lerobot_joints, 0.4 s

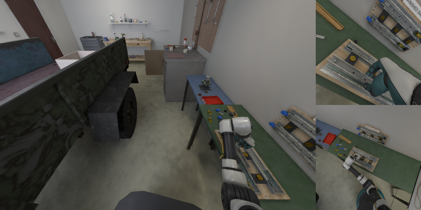R joints 29 11 77 -19 -97 72, 517 -393 88, 0 13 -99, 17 -98 -12, 19, tips 11 29 124, 18 63 125, 4 63 125, -10 43 56, -22 41 51. Torso joints 445. Base. Camera 76 13 698, 75 16 -64, 20 -98 0
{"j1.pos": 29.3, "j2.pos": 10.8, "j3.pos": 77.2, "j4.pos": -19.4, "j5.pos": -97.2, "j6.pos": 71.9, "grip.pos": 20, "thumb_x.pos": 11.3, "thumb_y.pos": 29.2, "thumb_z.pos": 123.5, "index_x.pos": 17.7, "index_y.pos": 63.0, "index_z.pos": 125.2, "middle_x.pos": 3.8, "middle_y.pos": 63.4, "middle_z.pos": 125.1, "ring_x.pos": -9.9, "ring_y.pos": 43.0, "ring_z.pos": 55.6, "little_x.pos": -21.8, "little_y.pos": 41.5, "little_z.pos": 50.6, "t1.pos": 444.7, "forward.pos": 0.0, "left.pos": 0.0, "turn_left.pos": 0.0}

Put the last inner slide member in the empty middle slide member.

{"j1.pos": 28.4, "j2.pos": 11.1, "j3.pos": 74.5, "j4.pos": -16.4, "j5.pos": -94.2, "j6.pos": 73.6, "grip.pos": 4, "thumb_x.pos": 16.7, "thumb_y.pos": 69.9, "thumb_z.pos": 103.4, "index_x.pos": 19.8, "index_y.pos": 38.4, "index_z.pos": 114.9, "middle_x.pos": 4.9, "middle_y.pos": 43.5, "middle_z.pos": 115.2, "ring_x.pos": -10.0, "ring_y.pos": 42.5, "ring_z.pos": 55.8, "little_x.pos": -21.1, "little_y.pos": 40.7, "little_z.pos": 51.1, "t1.pos": 444.8, "forward.pos": 0.0, "left.pos": 0.0, "turn_left.pos": 0.0}
